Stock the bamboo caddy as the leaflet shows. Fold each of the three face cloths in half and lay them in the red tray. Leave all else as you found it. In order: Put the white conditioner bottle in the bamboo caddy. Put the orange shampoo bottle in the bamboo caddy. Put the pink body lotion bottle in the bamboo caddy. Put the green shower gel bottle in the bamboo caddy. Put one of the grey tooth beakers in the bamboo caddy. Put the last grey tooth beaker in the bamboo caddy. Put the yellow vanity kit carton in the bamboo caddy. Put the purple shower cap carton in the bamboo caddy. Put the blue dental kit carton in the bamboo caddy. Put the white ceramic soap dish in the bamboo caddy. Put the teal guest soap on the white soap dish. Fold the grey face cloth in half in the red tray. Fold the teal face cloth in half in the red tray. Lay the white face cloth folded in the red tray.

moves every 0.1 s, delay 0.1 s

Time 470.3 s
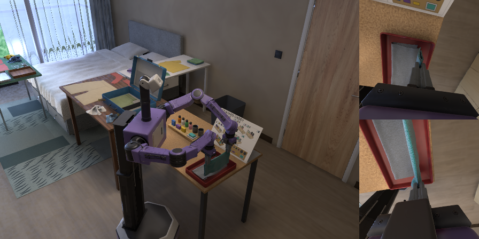C531 R550806623500600500566500425004e500742556 L589806657500600500565500424004e535723715

hold
hold
hold
hold
hold
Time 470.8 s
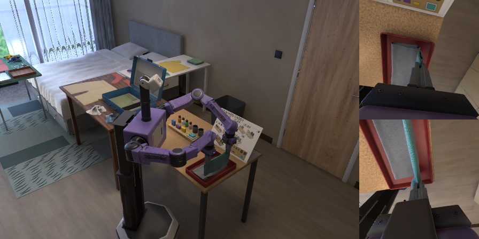C531 R550806623500600500566500425004e500742556 L589806657500600500566500424004e535723715

hold
hold
hold
hold
hold
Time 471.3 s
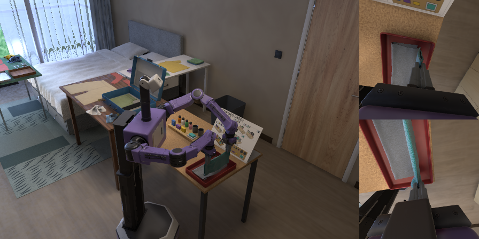C531 R550806623500600500566500425004e500742556 L589806657500600500566500424004e535723715

R500502499 L500502500
R500505499499501500500 L500505500
R500510499 L500510500501501500500
R499513500 L500513500
R497516502 L498515503
R494517505 L495516506
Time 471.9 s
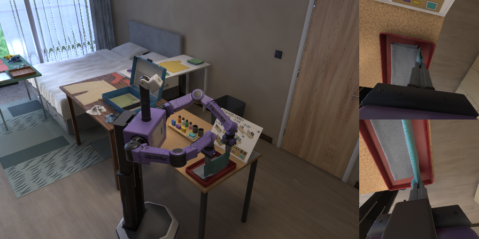C531 R550809623500600500565500424004e500743557 L589809657500600500565500424004e536724714

R490515509e503508504 L491515511
R488513513e503507505 L489514513
R487512514499501499500e503505506 L488512515499500499500
R487512514e503503507 L488512514
R488513513498501498500e504504509 L488512514498500498500
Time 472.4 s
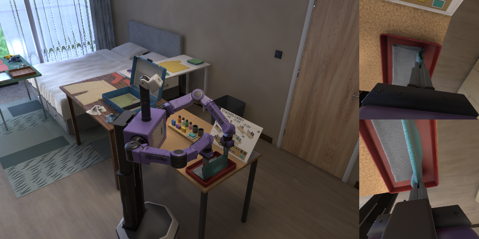C531 R547815627500600499565499424004e501745558 L586815661500600500565500424004e535725718

R488513513497500498500 L488513514498501498500
R488514513497500498500 L489513513497501497500e495504522
R488514513496500497500 L489514513497501497500
R489514512496501496500 L490514513496500496500
R489514512495501496500 L490515513495500496500
